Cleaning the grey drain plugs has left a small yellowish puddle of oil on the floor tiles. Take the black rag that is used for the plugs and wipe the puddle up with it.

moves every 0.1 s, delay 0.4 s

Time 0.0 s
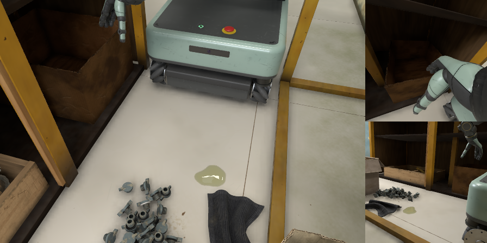C545 R448597443470593477438500579096t515488623i521606624m504606625r487607622e496542454

hold
R504500495500499500500t500503501i500497501m500496500r500496500
R509500487500497500500t500505501i500495501m500495500r500495500
R518500474500494501500m500495500r500495500
R526501462499492501500t500504501i500495500m500495500r500495500
R534502451499489502500i500499500m500499500
R539504444498488502500t500512502i500494501m500497500
R542506440498486502500t500501500i500499500
R544507439498486501500t500504501i500497501
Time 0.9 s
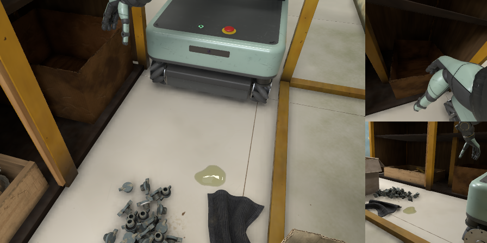C545 R453597436471592475434500575092t515493624i521600625m504601625r488601622e501543450

R544509438499486501500t500512501i500492501m500495500
R544510438499486501500t500499500i500499500m500499500
R543512438499486501500t500507500i500496500m500497500
R543513439498486501500t500491498i500506499m500502500
R542515439498486501500
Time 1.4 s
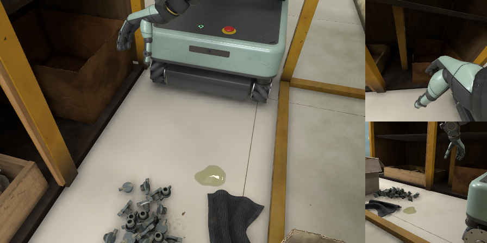C545 R471599410473591468421498561080t515500626i521595626m504597625r488598622e515546435

R542517440498486501500
R542518440498486502500
R542519440498486502500
R542520440499486502500
R541522441499486501500
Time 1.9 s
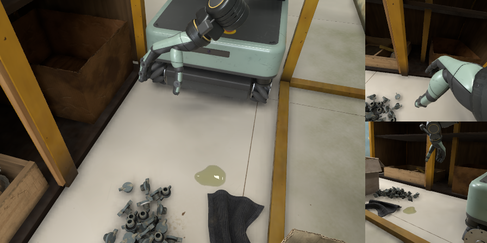C545 R488604386477590462411497546083t515498625i521597626m504597625r488598622e526551421

R541523441499486501500
R540524442498486501500
R541526442498486501500
R540527443498486502500
R538527445499487502500
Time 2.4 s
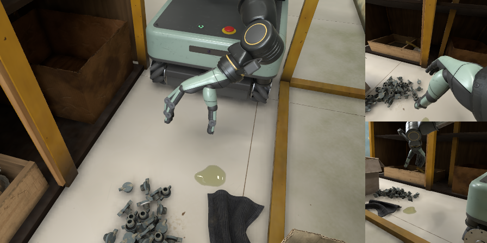C545 R506613360483588457404495527085t515497625i521597626m504597625r488598622e540561403

R535525449499488501500
R529522458499490501500
R522517468499492500500
R514511480499494500500
hold
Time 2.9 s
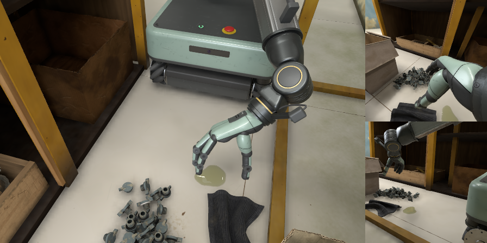C545 R525626333490587452401492506085t515497625i521597626m504597625r488598622e555575382

hold
hold
R500499500
hold
hold
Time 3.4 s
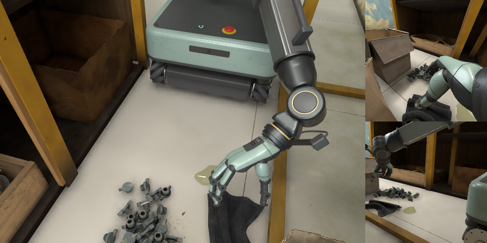C545 R531631325494587450400491498085t515497625i521597626m504597625r488598622e558580376

hold
hold
hold
R499503500e500504500
R500510500
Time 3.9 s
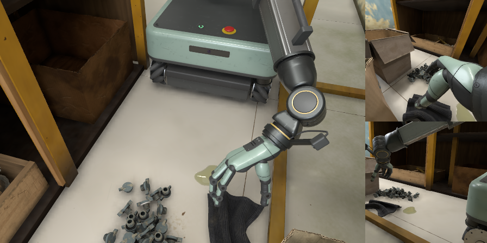C545 R531631325494587450400492498085t515497625i521597626m504597625r488598622e558580376

R500519500e501520499
R500527500e501527499
R500530500e500531499
R500529500e500530499
R500527500e500528500
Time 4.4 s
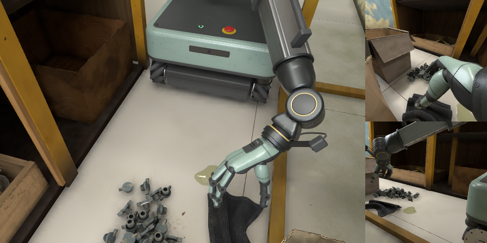C545 R531633325494587450400492498085t515497625i521597626m504597625r488598622e558583376

R500527500e500528499
R499529500e500530499
R499528500e500529499
R500529500e500530499
R500526499e501527499
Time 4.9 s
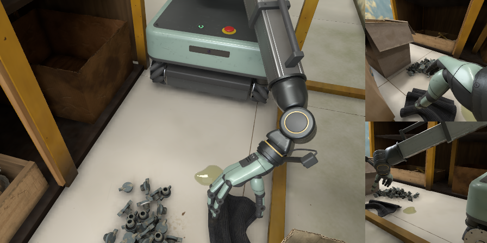C545 R531647325494587450400492498085t515497625i521597626m504597625r488598622e558596376

R500522500e501523500
R500513500
hold
R500501500
hold
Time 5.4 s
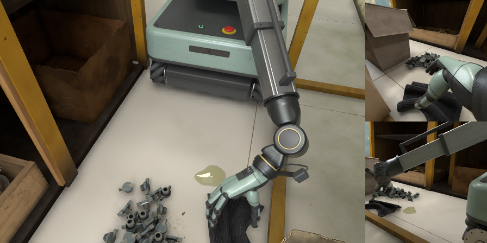C545 R531659324494587450400492498085t515497625i521597626m504597625r488598622e558608376

hold
hold
Rt500501500m500498500r500499500
R501502501t500504500i500496500m500495500r500495500
R502503502500501501500
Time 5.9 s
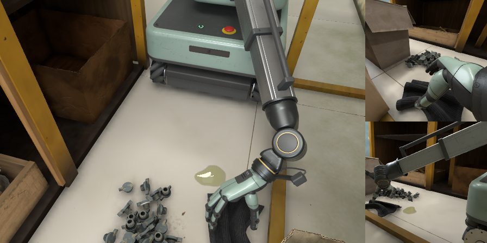C545 R531660325494587450400492498085t515497625i521597626m504597625r488598622e558609376

R503504502t500504500m500495500r500495500
R503504502t500504500i500497500m500495500r500495500
R503505502t500504500i500497500m500495500r500495500
R503505502t500504500i500497500m500495500r500495500
R502505502t500504500i500497500m500495500r500495500
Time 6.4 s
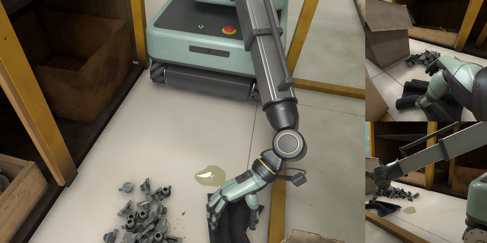C545 R532661325493587450400491499077t515501625i521593626m504592625r488594622e559610376

R502505502t500504500i500497500m500495500r500495500
R502505502t500504500i500497500m500495500r500495500
R503505502t500504500i500497500m500495500r500495500
R503505503t500504500i500497500m500495500r500495500
R502505503t500504500i500497500m500495500r500495500
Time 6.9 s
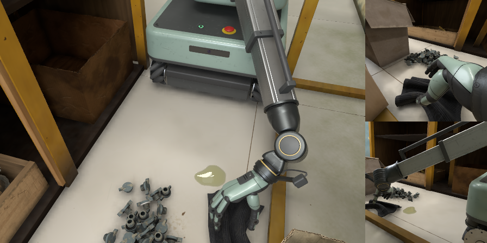C545 R533663326492586450400491499065t515506625i521589626m504584625r488586622e560612377

R502505502t500504500i500496500m500495500r500495500
R502505501t500504500i500496500m500495500r500495500
R502505501t500504500i500496500m500495500r500495500
R501506501t500504500i500496500m500495500r500495500
R500506501t500504500i500495500m500495500r500495500
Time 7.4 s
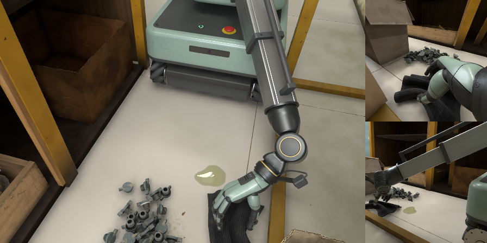C545 R534666327492586450400491499053t515512625i521584626m504577625r488578622e561615378

R500506500t500504500i500495500m500495500r500495500
R500506500t500505500i500495500m500495500r500495500
R500506500t500505500i500494500m500495500r500495500
R500507500t500505500i500494500m500495500r500495500
R500507500t500505500i500494500m500495500r500495500
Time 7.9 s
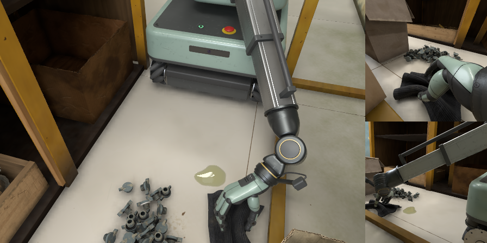C545 R534668327492586450400491499040t515518625i521577626m504569625r488571622e562617378

R500507500t500505500i500494500m500495500r500495500
R500508500t500506500i500494500m500496501r500494500
R500498500t500506500i500494500m500496501
Rt500506500i500493500m500495500r499500500
Rt500506500i500493500m500494500
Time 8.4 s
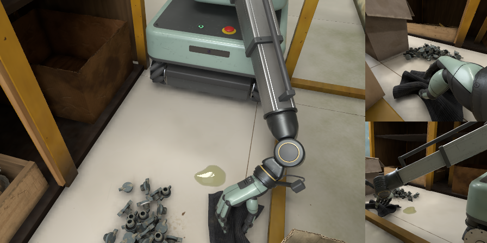C545 R534671327492586450400490499026t515524625i521569626m504562625r488565622e562619378

Rt500506499i500493499m500494499
Rt500506499i500493499m500494499
Rt500506500i500494500m500493499
Ri500495500
Rt500507500i500494500m500498499
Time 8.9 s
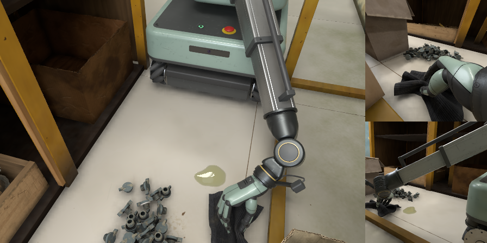C545 R534670327492587451400490499009t515533625i521559626m504555626r487563622e562619378

Rt500503498i500492498
Rt500503498i500492498
Rt501521493i499489495m500491496r500498499
Rt504536486i498483492m501487495r501496499
Rt506546477i498478488m501485492r501495498
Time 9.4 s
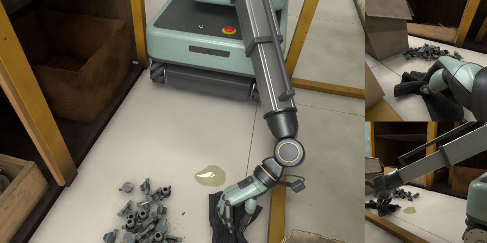C545 R534670327492587450400491499005t515534626i521554627m504554627r487563622e562619378

Ri497476488
Rr500497499
hold
hold
Rr500499500
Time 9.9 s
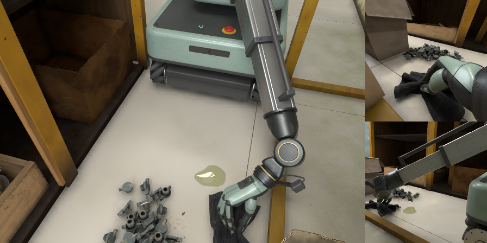C545 R534670327492587450400491499001t516536625i521553626m507552626r488559620e562619378

R500494500r500499500
R500485501
R498472507501501499500r500499500
R496459515503503498500r500499500
R492455528506505497500r500499500
